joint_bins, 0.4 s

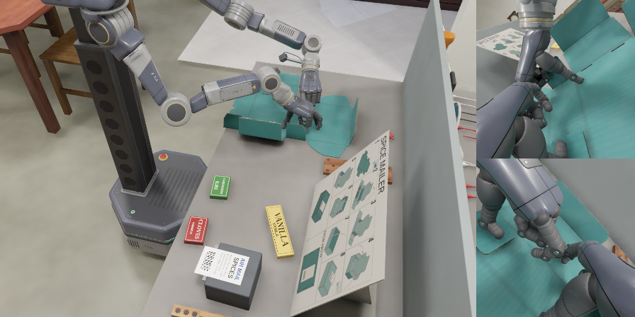R joints 8 40 -41 64 14 -58 17, 623 -51 15, 4 0 -100, 97 25 4, 96, tips 15 -11 123, 24 106 124, 6 105 126, -10 40 66, -21 39 59. L joints 9 58 -48 22 101 -68 -95, 620 30 18, 6 -34 -94, -13 93 -34, 30, tips 16 -16 107, 16 -78 107, 6 -43 74, -10 -40 66, -21 -39 59. Torso joints 587. Base. Camera 698 -1132 942, -19 67 -72, 97 26 -1

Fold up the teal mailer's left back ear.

129 129 129 137 128 119 128 236 128 127 128 128 128 128 128 129 127 128 128 128 128 128 128 158 131 111 170 126 117 158 81 128 128 128 128 128 128 128 128 128 128 128 128 128 128 128 129 128 128 128
